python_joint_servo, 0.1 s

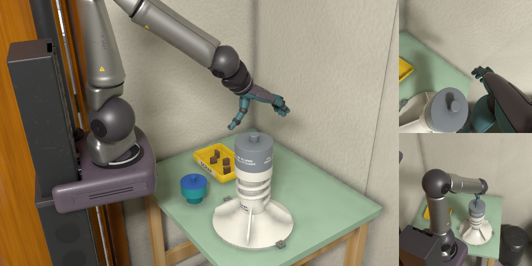R joints 46 1 31 126 43 26 -65, 440 -25 992, 0 1 -100, 96 27 0, 96, tips 14 -35 107, 21 130 107, 4 129 109, -13 126 108, -32 121 88. Torso joints 647. Base. Camera -4 -1044 1577, 24 84 -48, 96 -29 -4
arm.servo_j([0.799, 0.021, 0.544, 2.206, 0.751, 0.458, -1.137])
arm.gripper.move(0.096)
arm.move_thumb(0.014, -0.035, 0.107)
arm.move_index(0.021, 0.130, 0.107)
arm.move_middle(0.004, 0.129, 0.109)
arm.move_ring(-0.013, 0.126, 0.108)
arm.move_little(-0.032, 0.121, 0.088)
torso.move(0.647)
base.move(0.000, 0.000, 0.000)

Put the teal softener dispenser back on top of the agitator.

arm.servo_j([0.796, 0.013, 0.546, 2.205, 0.746, 0.463, -1.125])
arm.move_thumb(0.015, -0.028, 0.113)
arm.move_index(0.021, 0.121, 0.115)
arm.move_middle(0.004, 0.120, 0.117)
arm.move_ring(-0.013, 0.119, 0.114)
arm.move_little(-0.028, 0.115, 0.094)
